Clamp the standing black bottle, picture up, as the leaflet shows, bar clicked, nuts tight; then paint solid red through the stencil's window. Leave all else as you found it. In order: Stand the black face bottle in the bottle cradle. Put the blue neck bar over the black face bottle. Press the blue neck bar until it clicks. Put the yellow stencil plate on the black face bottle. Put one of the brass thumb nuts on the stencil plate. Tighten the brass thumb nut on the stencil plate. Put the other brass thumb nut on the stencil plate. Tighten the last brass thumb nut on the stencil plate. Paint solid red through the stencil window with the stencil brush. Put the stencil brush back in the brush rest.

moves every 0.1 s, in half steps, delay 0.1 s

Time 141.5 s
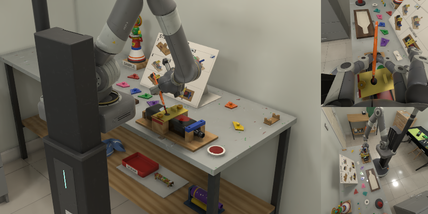C526 R499694684462562569587500549004t500485675i530598675m500513677r470603673e485563618

R504506505
R512502505
R514500506
R513500509
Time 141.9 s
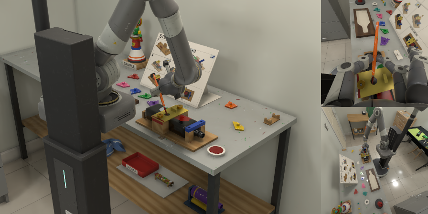C526 R500695684462562569587500549004t500485675i530598675m500513677r470603673e487564617

R508500512
R501500512
R492500502
R483500492
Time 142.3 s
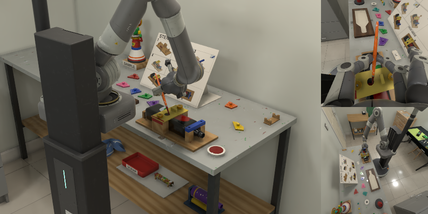C526 R501695687461562569587500549004t500485675i530598675m500513677r470603673e488565618

R480500487
R480500489
R485500498
R492500509
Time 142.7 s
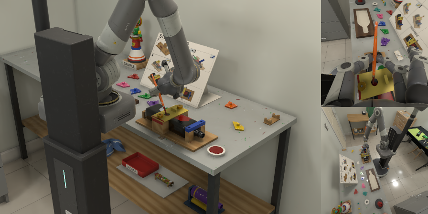C526 R498695685462562569587500549004t500485675i530598675m500513678r470603673e486564618

R505500511
R518500511
R522500510
R517500509
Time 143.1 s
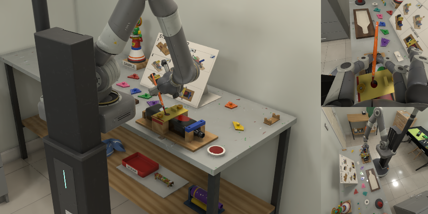C526 R498695687462562569587500549004t500485675i530598675m500513677r470603673e487564619

R505500509
R492500507
R486500502
R486500496
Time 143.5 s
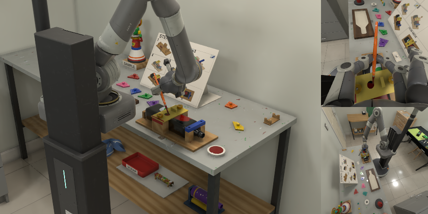C526 R500695688461562569587500549004t500485675i530598675m500513678r470603673e488564619

R487500491
R487498491
R495490491
R505480494t500523489m500462477r500505497
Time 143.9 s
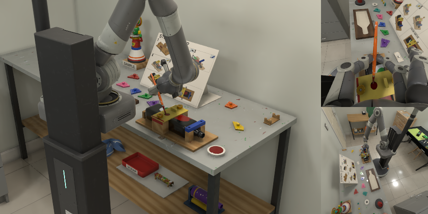C526 R497695687462562569587500549004t500485675i530598675m500513678r470603673e486563619

R504470505
R498462515
R494458521
R495460520
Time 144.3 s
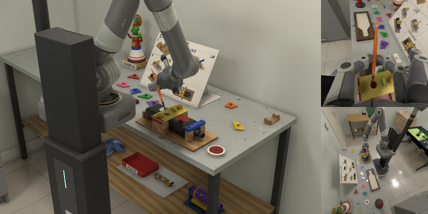C526 R497689688462562569587500549004t500485675i530598675m500513677r470607671e479560622

R498476513
hold
hold
hold
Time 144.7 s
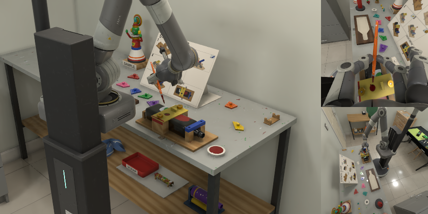C526 R496683691462562569587500549004t500485675i530598675m500513677r470608671e473558625

hold
R509506489507500504500
R520512477515500510500
R531518464523500514500
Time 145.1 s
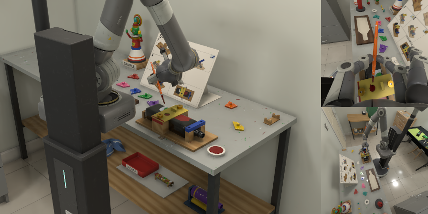C526 R497684690461560570587500549004t500485675i530598675m500513677r470608670e476559623

R532522461527500515500
R528522467523500514500e581560428
R522518475517500509500
R511516486
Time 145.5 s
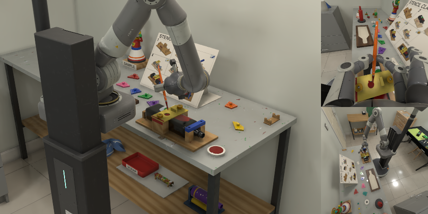C526 R503688682455542579587500549004t500485675i530598675m500513677r470608670e495570608

R501518498501500502500
R497514505
R498510507
R494504508
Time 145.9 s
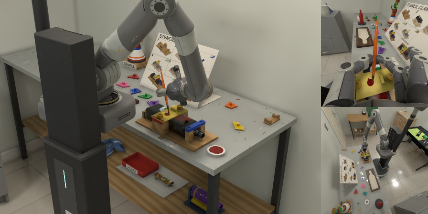C526 R505691681454537581587500549004t500485675i530598675m500513677r470608670e500576604

R492502509
R490500507
R488500503
R488500501
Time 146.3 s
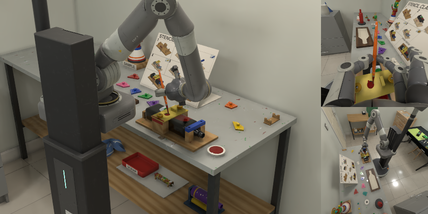C526 R503692683455538581587501549004t500485675i530598675m500513677r470608670e501576605

R489498499
R491498497
R492500494
R495500489
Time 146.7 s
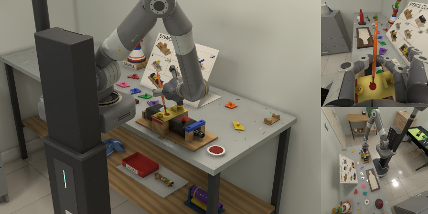C526 R501692683455538581587500549004t500485675i530598675m500513677r470608670e500575605

R496500487
R500494487
R506486492
R502482508493500496500
